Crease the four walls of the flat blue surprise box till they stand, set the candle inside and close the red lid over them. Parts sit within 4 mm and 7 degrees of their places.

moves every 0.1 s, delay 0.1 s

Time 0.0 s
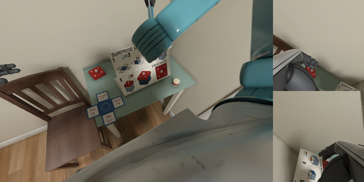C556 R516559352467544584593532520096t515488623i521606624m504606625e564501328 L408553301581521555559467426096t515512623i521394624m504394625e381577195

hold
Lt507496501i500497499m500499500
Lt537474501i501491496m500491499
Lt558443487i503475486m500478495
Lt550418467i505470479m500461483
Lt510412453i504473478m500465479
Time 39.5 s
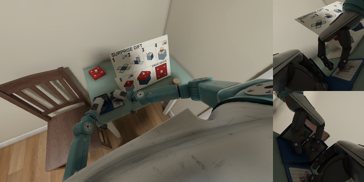C556 R462652335453586519420450533012t515534623i521561625m504561625e568591313 L449650326514586549495550413003t516466624i516440625m506456574e444613211

Lt500504501
hold
L500501501
L500497501t499504501
L500491501
L500485499
L501481497
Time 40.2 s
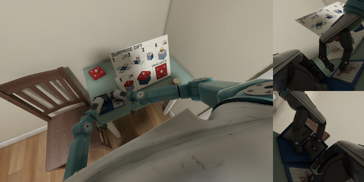C556 R462652335453586519420450533011t515534623i521561625m504561625e568591313 L449648326514586548495550413006t515469625i516440625m506456574e446613211

L502480493501500498500
L504480490502500497500t500499499e503500487
L506483486502500495500t500498499
Rt498478503 L508485484502500495500t500498499
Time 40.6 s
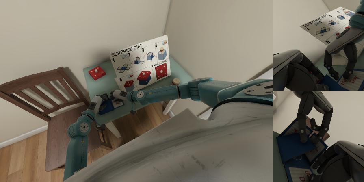C556 R462653335453586519420450533012t516534623i521561625m504561625e568591313 L450639322517585550496551414006t515469625i516440625m506456574e448613206

R500509500 L509490484502500495500t500498500
R498506501 L510494485502499495500
R496503501 L510495485502499495500
R496500501t498480503 L510494486502500496500
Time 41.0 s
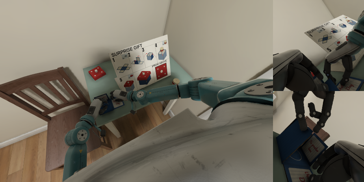C556 R461652335453587519420450533015t516531624i521561625m504561625e568590314 L455635315523582553501554416004t515467624i516440625m506456574e452612198

R496497501t498483502 L506491492e502498490
R497493501t498486501 L503488497e502499497
R499495501t498492501 L501491500
Rt499499500
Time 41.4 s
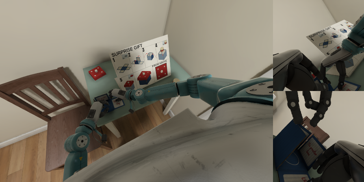C556 R460649335454587519420450533029t514517627i521561625m504561625e567588316 L457630311525581554502555417004t515467624i516440625m506456574e454611195

Rt501513499
Rt502516498
Rt502513498
Rt501507498 L500500500t503499500i499497501
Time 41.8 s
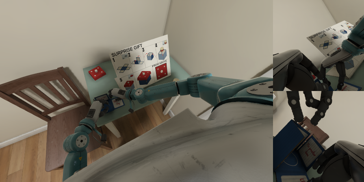C556 R460649335454587519420450533018t515528626i521561625m504561625e567589316 L457630311525581554502555416004t515467624i516440625m506456574e453611195

Lt524491498i499478502m500499513
Lt544472486i501447494m498477542
Lt545455470i507431478m497427547
Lt524446458i509443472m498397514
